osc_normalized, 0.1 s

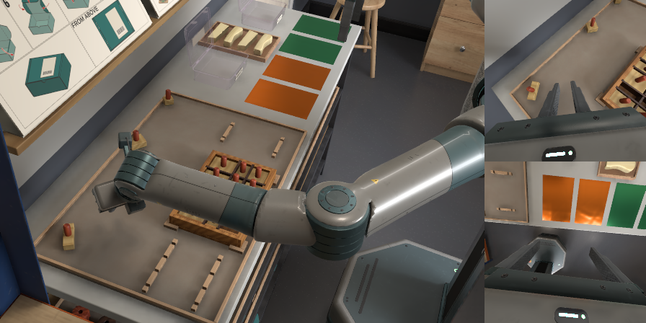R 482 -201 261, 0 0 -100, 0 -100 0, 128. L 757 546 96, 46 -35 -82, -59 -81 1, 29. Base. Camera 251 1202 953, 25 -70 -66, -91 -40 8

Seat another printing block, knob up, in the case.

[0.000, 0.000, 0.000, 0.000, 0.000, 0.000, -1.00, 0.098, 0.098, 0.002, -0.005, -0.002, 0.194, 0.55, 0.000, 0.000, 0.000]
